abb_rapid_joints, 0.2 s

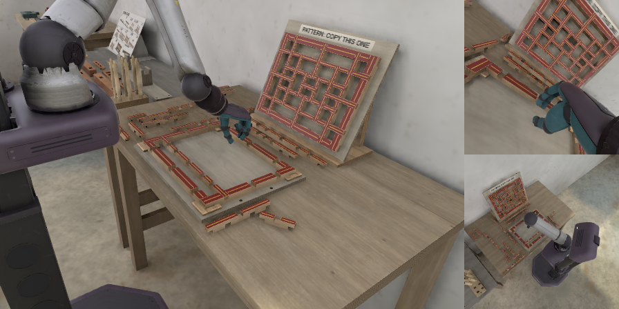R joints -30 58 -35 124 -20 -43 42, 510 -1 887, 13 0 -99, 99 -1 13, 22, tips 15 28 125, 23 65 126, 7 65 126, -10 39 64, -22 39 58. Torso joints 783. Base. Camera -53 -769 1377, 50 70 -50, 82 -57 3
MoveAbsJ [-29.6,58.0,-34.6,123.5,-19.8,-43.5,42.3], vmax, fine, tool0;
g_MoveTo 22.0;
Set_thumb [14.9,28.1,124.9];
Set_index [23.4,65.4,125.8];
Set_middle [6.8,65.0,125.6];
Set_ring [-9.7,39.3,64.3];
Set_little [-21.5,39.4,58.4];
Set_torso [782.6];
Set_base [0.0,0.0,0.0];

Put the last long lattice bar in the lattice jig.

MoveAbsJ [-26.1,60.9,-33.3,109.7,-21.7,-36.4,45.2], vmax, fine, tool0;
g_MoveTo 22.3;
Set_thumb [14.9,27.8,124.8];
Set_index [23.3,65.3,125.8];
Set_middle [6.8,64.6,125.6];
Set_ring [-9.7,40.3,65.2];
Set_little [-21.3,39.2,58.9];
